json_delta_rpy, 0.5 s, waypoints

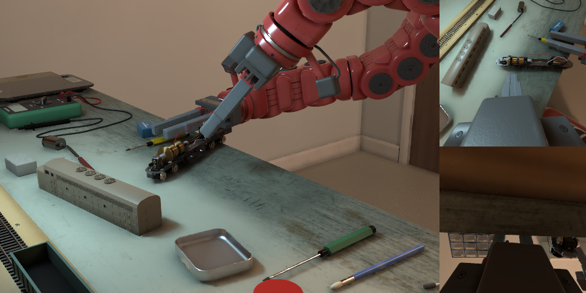R 562 -329 870, 99 9 -8, -9 100 0, 23. L 591 -148 923, 36 -53 -77, -82 -57 1, 0. Camera 991 447 1140, -54 -78 -32, -82 58 -3

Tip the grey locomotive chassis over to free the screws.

{"right": {"position": {"x": -12.0, "y": 1.3, "z": 34.5}, "rotation": {"roll": -1.2, "pitch": 11.0, "yaw": 4.7}, "grip": 0.45}, "left": {"position": {"x": -0.2, "y": -0.1, "z": 0.2}}}
